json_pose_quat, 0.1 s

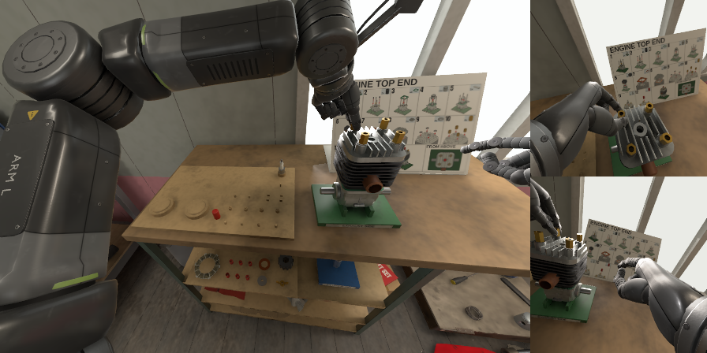R 529 -193 179, 29 49 -82, 92 9 38, 0, tips 33 78 94, 29 110 121, 5 40 64, -10 38 59, -22 37 55. L 584 28 239, 20 -45 -87, -92 -39 0, 2, tips 17 -35 124, 16 -58 126, 6 -45 63, -10 -43 56, -22 -42 51. Base. Head 25 30. Camera 169 37 410, 68 37 -64, 41 -91 -8
{"right": {"position": [0.529, -0.193, 0.179], "rotation": [0.043, -0.607, -0.737, -0.294], "gripper": 0.000, "thumb": [0.033, 0.078, 0.094], "index": [0.029, 0.110, 0.121], "middle": [0.005, 0.040, 0.064], "ring": [-0.010, 0.038, 0.059], "little": [-0.022, 0.037, 0.055]}, "left": {"position": [0.584, 0.028, 0.239], "rotation": [0.139, 0.807, -0.532, 0.216], "gripper": 0.002, "thumb": [0.017, -0.035, 0.124], "index": [0.016, -0.058, 0.126], "middle": [0.006, -0.045, 0.063], "ring": [-0.010, -0.043, 0.056], "little": [-0.022, -0.042, 0.051]}, "base": [0.000, 0.000, 0.000], "head": [0.435, 0.525]}

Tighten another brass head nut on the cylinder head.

{"right": {"position": [0.528, -0.193, 0.179], "rotation": [0.043, -0.607, -0.737, -0.293], "thumb": [0.032, 0.078, 0.094], "ring": [-0.010, 0.037, 0.059]}, "left": {"position": [0.582, 0.028, 0.240], "rotation": [0.146, 0.791, -0.555, 0.213], "gripper": 0.000, "thumb": [0.018, -0.060, 0.113], "index": [0.021, -0.031, 0.113], "ring": [-0.011, -0.043, 0.056]}}
